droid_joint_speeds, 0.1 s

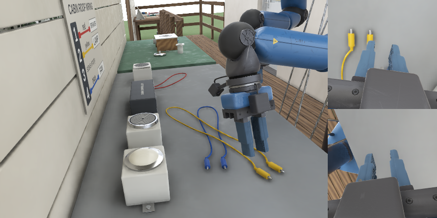R joints -37 -25 124 14 -85 -44, 248 -20 77, 5 34 -94, 99 -14 0, 26. L joints 8 -3 107 -19 -106 96, 387 329 79, -10 31 -95, 95 32 0, 26. Torso joints 803. Base. Camera 590 772 383, -4 -91 -40, -99 8 -8

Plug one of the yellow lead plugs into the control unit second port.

[0.03, -0.02, 0.03, 0.01, 0.00, -0.03, 0.72, -0.10, -0.11, 0.01, -0.04, -0.03, 0.41, 0.73, 0.000, 0.000, 0.000, 0.00]
